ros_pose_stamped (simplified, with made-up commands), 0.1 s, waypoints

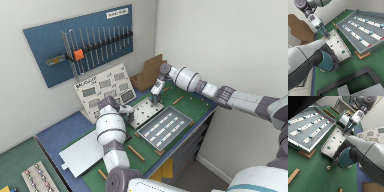R 773 -325 883, 0 0 -100, 0 100 0, 0, tips 22 48 154, 30 69 155, 6 68 155. L 775 -37 882, 0 -1 -100, 0 100 -1, 0, tips 22 -48 154, 30 -69 155, 6 -68 155. Base. Camera 162 448 1783, 52 -54 -65, -71 -70 1
right_pose: {position: {x: 0.7729, y: -0.3253, z: 0.8829}, orientation: {x: 0.000, y: 1.000, z: 0.001, w: 0.001}}
right_gripper: {position: 0.0004}
right_thumb: {thumb_x: 0.0216, thumb_y: 0.0478, thumb_z: 0.1540}
right_index: {index_x: 0.0296, index_y: 0.0689, index_z: 0.1549}
right_middle: {middle_x: 0.0055, middle_y: 0.0684, middle_z: 0.1554}
left_pose: {position: {x: 0.7751, y: -0.0374, z: 0.8817}, orientation: {x: -0.002, y: -1.000, z: 0.003, w: 0.000}}
left_gripper: {position: 0.0001}
left_thumb: {thumb_x: 0.0217, thumb_y: -0.0481, thumb_z: 0.1542}
left_index: {index_x: 0.0299, index_y: -0.0687, index_z: 0.1549}
left_middle: {middle_x: 0.0060, middle_y: -0.0684, middle_z: 0.1554}
base: {forward: 0.0000, left: 0.0000, turn_left: 0.000}

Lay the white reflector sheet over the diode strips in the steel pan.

right_pose: {position: {x: 0.7729, y: -0.3253, z: 0.8905}, orientation: {x: 0.001, y: 1.000, z: 0.001, w: 0.000}}
right_gripper: {position: 0.0000}
right_thumb: {thumb_x: 0.0216, thumb_y: 0.0513, thumb_z: 0.1525}
right_index: {index_x: 0.0296, index_y: 0.0665, index_z: 0.1546}
right_middle: {middle_x: 0.0055, middle_y: 0.0668, middle_z: 0.1539}
left_pose: {position: {x: 0.7751, y: -0.0374, z: 0.8893}, orientation: {x: 0.001, y: -1.000, z: 0.006, w: 0.000}}
left_gripper: {position: 0.0000}
left_thumb: {thumb_x: 0.0217, thumb_y: -0.0520, thumb_z: 0.1527}
left_index: {index_x: 0.0299, index_y: -0.0665, index_z: 0.1547}
left_middle: {middle_x: 0.0060, middle_y: -0.0669, middle_z: 0.1540}
base: {forward: 0.0001, left: -0.0002, turn_left: 0.000}
